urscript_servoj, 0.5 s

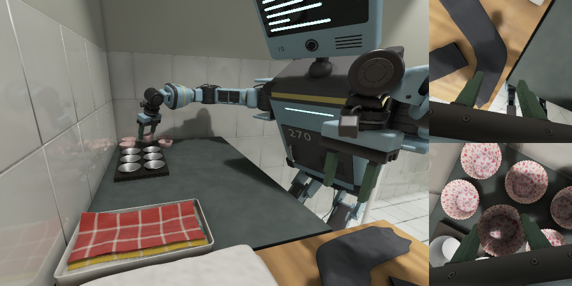R joints 119 76 -87 81 70 -84 74, 525 -635 71, 13 -32 -94, -92 -39 0, 62. L joints 127 55 -77 124 -78 103 -115, 421 237 163, 0 0 -100, -10 -100 0, 55. Torso joints 320. Base. Camera 836 367 357, -57 -77 -30, -81 59 3
servoj([2.0820, 1.3241, -1.5150, 1.4156, 1.2196, -1.4610, 1.2849]) # right
rq_move(111) # right
servoj([2.2214, 0.9587, -1.3357, 2.1594, -1.3687, 1.7935, -2.0113]) # left
rq_move(128) # left
set_torso([0.320])
set_base([0.000, 0.000, 0.0000])

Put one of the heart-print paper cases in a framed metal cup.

servoj([2.1004, 1.2786, -1.4981, 1.3970, 1.2157, -1.4999, 1.2900]) # right
rq_move(114) # right
